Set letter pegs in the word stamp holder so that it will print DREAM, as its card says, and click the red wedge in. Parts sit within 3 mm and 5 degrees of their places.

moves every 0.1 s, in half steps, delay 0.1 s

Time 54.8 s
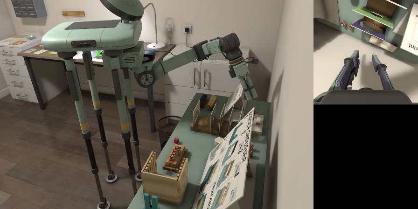C530 R597640500537588470504531595036e556621600

R558504564499440528500
R548510564500442527500
R537518567503442528500
R531524569507440527500e498492494
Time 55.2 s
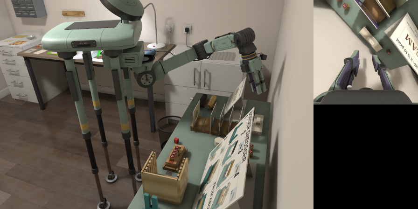C530 R608641514529594483459528587036e556619599

R526532568510440527500e500494490
R524540569512442526500e503502490
R524562569513442525500e507518492
R523584565515444521500e507528500
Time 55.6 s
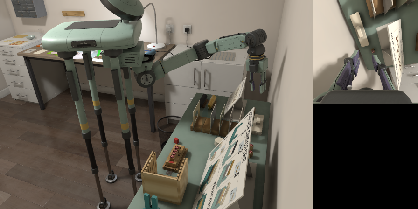C530 R614648528513599498423512563036e556619598

R517598547512460513500e508528507
R509598528508476507500e505520514
R502576513504490502500e502518516
R501550504
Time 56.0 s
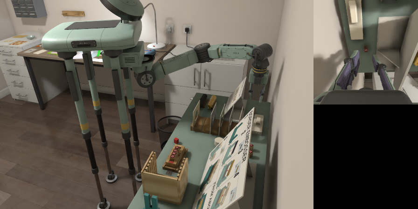C530 R617667537504600508409500541036e558624599

R500526500
hold
R500498500
hold
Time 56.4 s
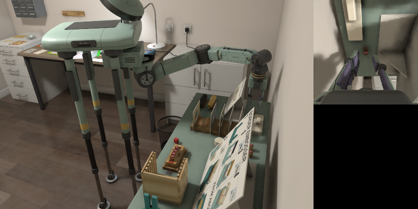C530 R617672537504600508409500541036e558627601

hold
hold
R500508500500498500500
R500518500
R500528500500496500500
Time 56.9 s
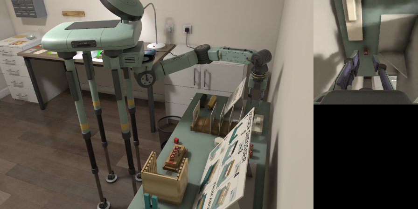C530 R617673537504600508408500540036e558627601

R499530498
R500530500500498500500
R500528500500498500500
R500522500
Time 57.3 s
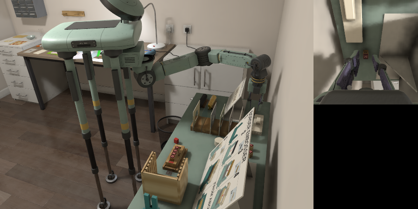C530 R617679537504600508408500539036e559630601

R500516500
R500508500
hold
hold
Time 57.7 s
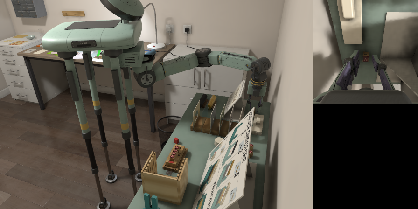C530 R617682537504600508408500538036e559632602

R500500500500500500476
hold
hold
hold
hold
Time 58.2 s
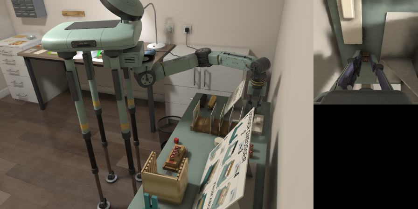C530 R617682537504600508408500538021e559632602

hold
hold
R500500500500500500494
hold
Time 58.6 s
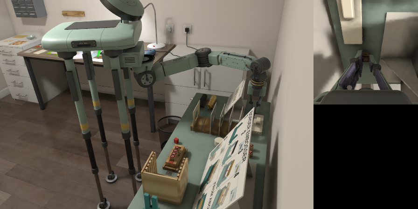C530 R617682537504600508408500538016e559632602

hold
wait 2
R502486499e498486497
R502468499e498478491
R500446500e496470491
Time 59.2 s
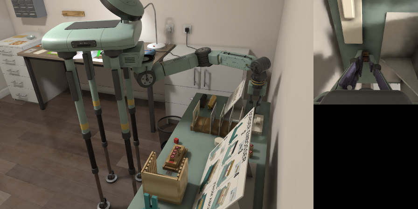C530 R617680537504600508408500538016e559632602

R498436501e496466488
R500428500
R498424494499500498500
R495416476493500490500
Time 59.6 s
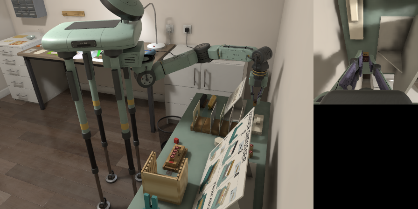C530 R617667537504600508408500538016e558625600

R490410453485500479500e483458507
R482426421473500463500e483468527
R473450400464500455500e485486541
R463472390460502453500e491504544
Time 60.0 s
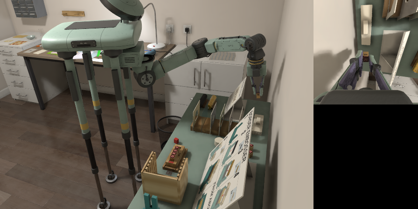C530 R614651525522597495410523536016e555618600

R451480387457502455500e495510536
R426484393460504463500e496510528
R408486409467506475500e498508514
R390488425473506487500e500502503
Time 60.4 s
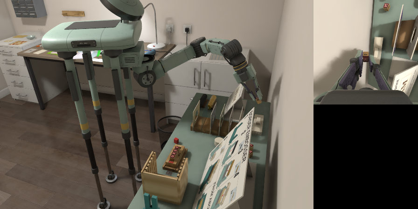C530 R602647503548582470422556527016e554618607

R382490441481506501500e501496492
R380498449494506512500e503486470
R378508449504506519500e513496440
R378520446516502525500e520504406
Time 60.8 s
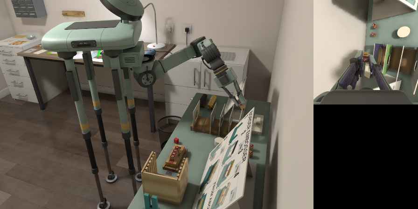C530 R578645491546579460422558524016e554617605

R381530444527500530500
R389542441539498536500
R393548440547496540500
R397550442548496541500
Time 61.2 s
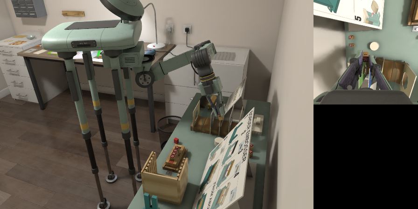C530 R555652480527594478412533533016e556616583

R406548447545496537500e471498360
R431552461535496527500e474504397
R462554479519498516500e487514445
R484562492
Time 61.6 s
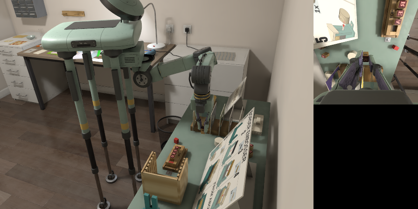C530 R538662470506600507407503536016e551616555

R495568496
R500560500500500500500
R501550502
R500534500
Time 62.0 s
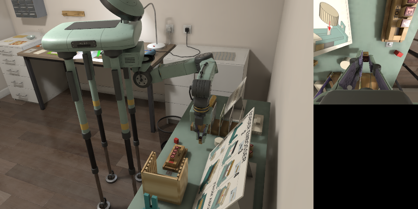C530 R537675469503600509407500536016e553622552

R500524500
R500518500e501502502
R500518500
R500516500
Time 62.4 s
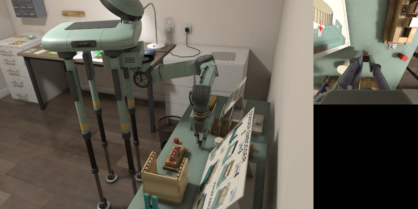C530 R537680470503600509407500536016e554625552

R500512500
hold
R500502500
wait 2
R500502500500500500520
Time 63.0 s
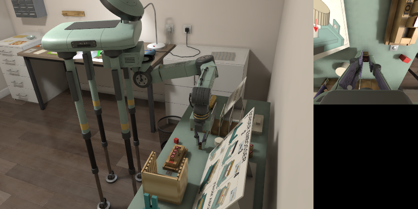C530 R537682469503600508407500536016e554626553

hold
hold
hold
hold
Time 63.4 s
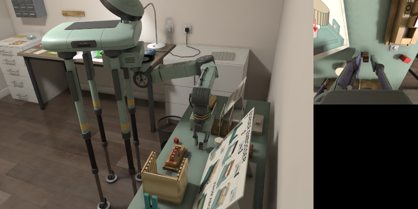C530 R537682469503600508407500536032e554626552

hold
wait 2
R500500500499490498500
R500500500499478498500
R500500500496458498500
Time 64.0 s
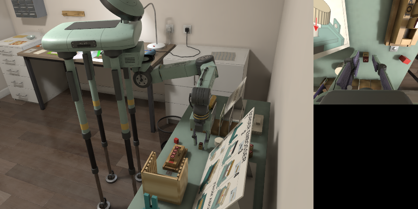C530 R537682469503600508405501531036e554626553

R500500500495440496500e500490507
R501498502495426496500
R501498502493418498500e498480511
R501500502493416498500
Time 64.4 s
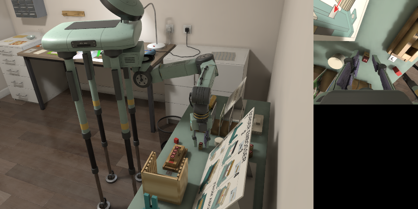C530 R537682470502600506401503488036e554624554

R500500500493416498500
R499500498494416499500e498484511
R500498500494418499500
R501498502496422501500
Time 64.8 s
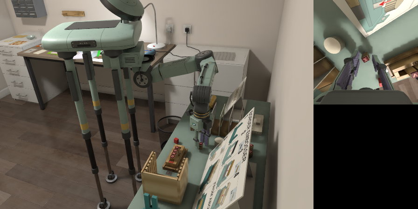C530 R537682470501600503425503434036e554621556

R501500502496428501500
R502500499496446501500e506514505
R499500498498466501500
R500500500500484500500
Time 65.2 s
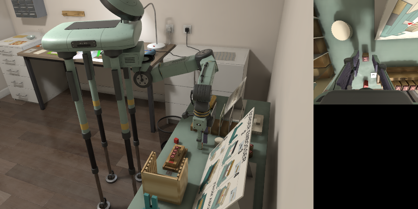C530 R537682470500600500461500408036e554620558

hold
hold
hold
R500502500500500500479
hold
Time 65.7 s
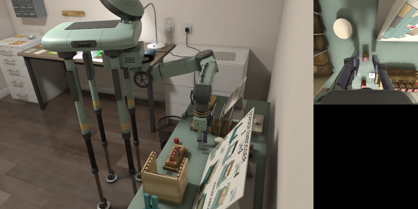C530 R537682470500600500465500406036e554621558

hold
hold
hold
hold
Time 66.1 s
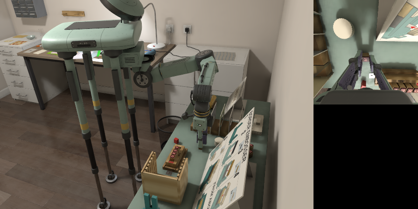C530 R537682470500600500465500406019e554621558

hold
R500498500500500500494
hold
R500500500
hold
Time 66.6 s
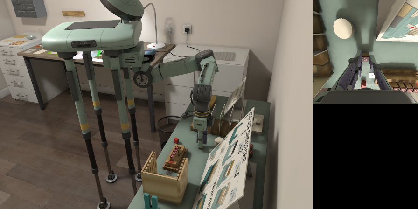C530 R537682470500600500465500406019e554621558

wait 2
R500484500
R500468500
R500448500
R500438500500502500500
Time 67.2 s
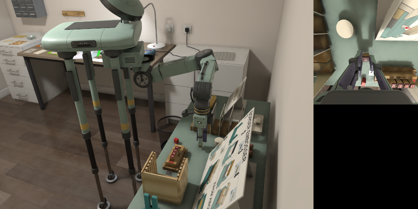C530 R537678470500600500465500406019e554620558

R496436498500506500500
R490446497500516500500e489476496
R481460494500534500500e490484487
R471474491500552500500e493496483
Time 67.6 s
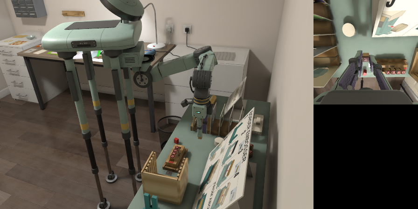C530 R536666469500600500458500409019e552615558

R466486488500562500500e495506476
R465490486501564502500e495510476
R463490487501566502500e495508476
R464492489500566500500
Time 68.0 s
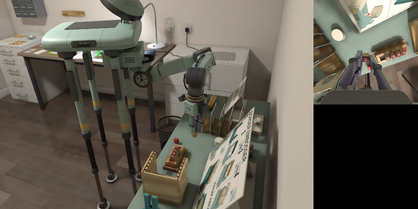C530 R529662467500600500423500436019e551616554

R464494489500566500500
R464496489500566500500
R463496487500566500500e492508476
R464498489500564500500e492506476
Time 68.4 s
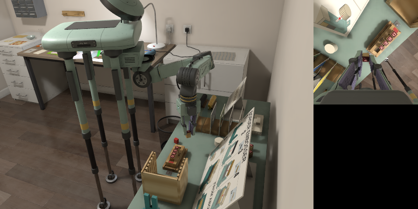C530 R522661465500600500403500477019e550618549

R462500489500566500500e491508474
R466504488500564500500e493516473
R469512488500556500500e493516478
R473520490500546500500
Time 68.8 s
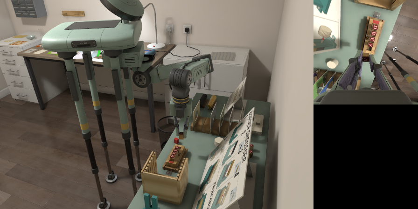C530 R514661462500600500403500523019e548620544

R484530495500526500500
R494532499
R501522502
R500508500498500501500
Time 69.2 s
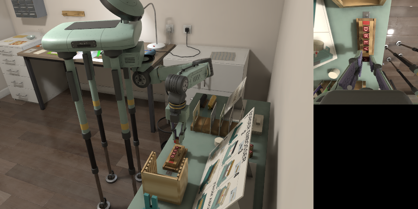C530 R512667461500600500407500538019e548624541

hold
hold
hold
R501506502
R503514500
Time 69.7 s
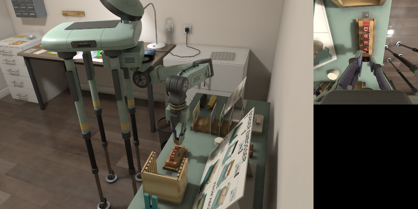C530 R512667461500600499408500538019e549625542

R502522499
R500524500
R500522500
R500518500
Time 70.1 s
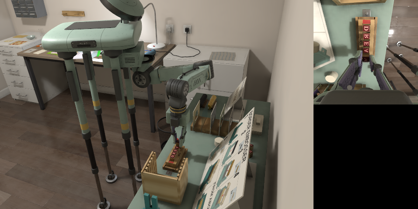C530 R512672461500600500407500538019e549627542

R500516500
R500516500e500498500
R502514499e500498500
R502510499
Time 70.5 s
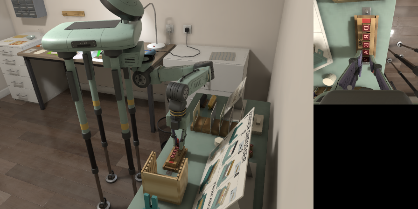C530 R512675461500600500408500538019e550628542

hold
hold
hold
R502500499502500499511
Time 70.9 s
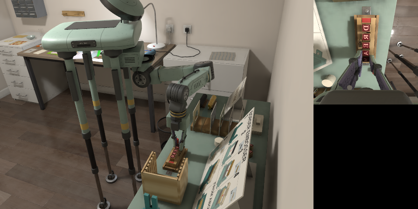C530 R512676461500600500408500538019e550629542

hold
R500500500
hold
hold
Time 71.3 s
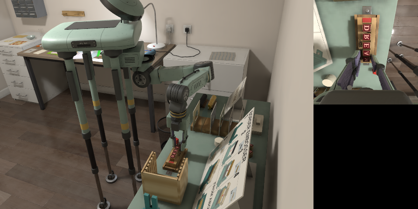C530 R512676461500600500408500538030e550628542

hold
R500488500500500500506
R500474503500502500500
R497458522500508500500
R496456548500516500500
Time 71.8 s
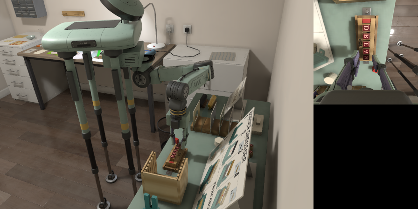C530 R512673461500600500408500538035e550627542

R494468579500530500500e524490559
R494490596500540500500e531504572
R495520581500534500500e528518561
R496542552501524502500e520530537
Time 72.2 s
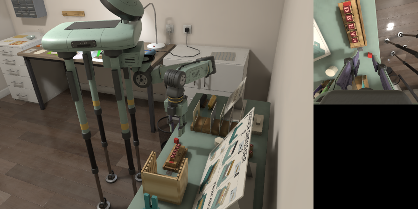C530 R511667478501600499418501558036e554626552

R497546522e511528514
R500538507e505520504
R500522500
hold
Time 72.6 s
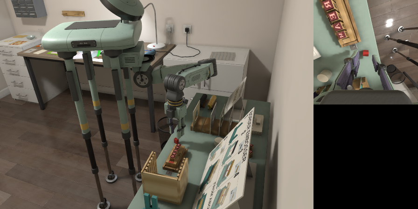C530 R510676482500600500423500563036e557631558

hold
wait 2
R500506500500504500500
R499512498500508500500
R497522500500510500500
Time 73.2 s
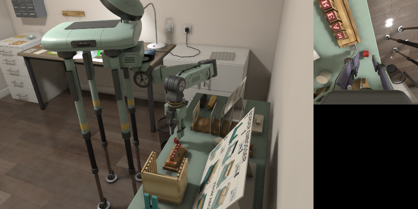C530 R510677482500600500424500564036e557631558

R497526500500508500500
R499524498
R500518497
R500510500
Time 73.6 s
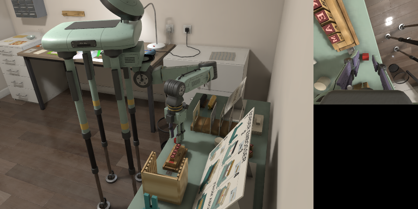C530 R510681482500600500426500568036e557634557

hold
hold
hold
R500500500500500500479
hold
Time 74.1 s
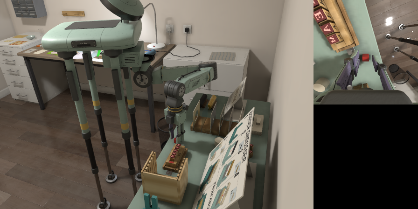C530 R510682482500600500426500568036e558635557

hold
hold
hold
hold
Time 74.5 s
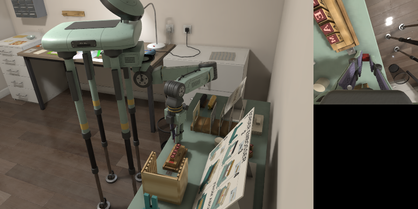C530 R510682482500600500426500568019e558635557

hold
R500500500500500500494
hold
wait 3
R500488500
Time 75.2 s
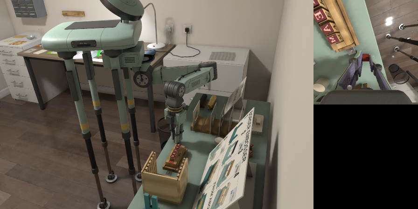C530 R510682482500600500426500568019e558635557

R500472500
R500452500e493470498
R499440498e490446503
R499434496e485428506
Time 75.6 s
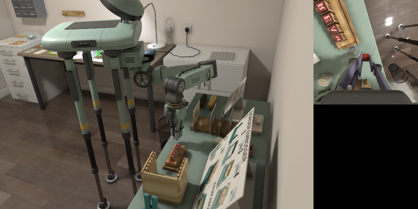C530 R510676482500600500426500568019e557633557

R499436488499498498500e484438502
R493446458492490496500e481460477
R486458421485480496500e472472449
R481470394485474496500e463476430
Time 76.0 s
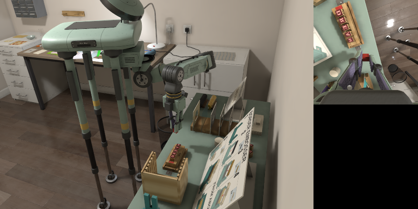C530 R509663476502600496423504564019e554621556

R480476383489472498500e454478417
R480490378498470501500e442490401
R478506379506470505500e432504391
R481526400512476506500e435516402
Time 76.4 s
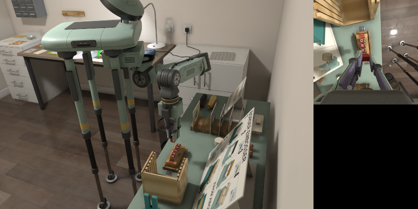C530 R506659455503600492414506550019e544616539

R487534425511482504500
R495536459
R498534484
R502524499
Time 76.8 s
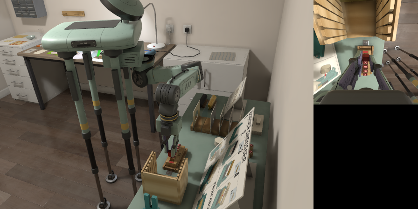C530 R502666439500600500408500538019e533620523

hold
hold
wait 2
R500506500
R499514498
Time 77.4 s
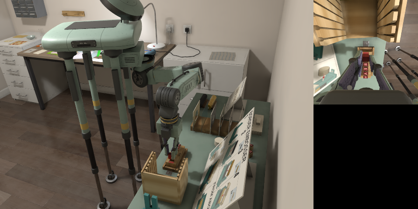C530 R503668439500600500408500538019e534622523

R499522498
R500522500
R504518505
R504510509
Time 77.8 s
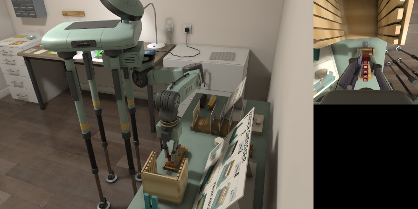C530 R502671439500600500408500538019e534624523

R505504514
R505500514
R505500514e508494511
R503500510e504490509
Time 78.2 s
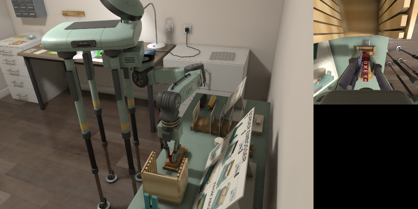C530 R503673441500600499408500538019e537624525

R504500505e502498503
hold
hold
hold
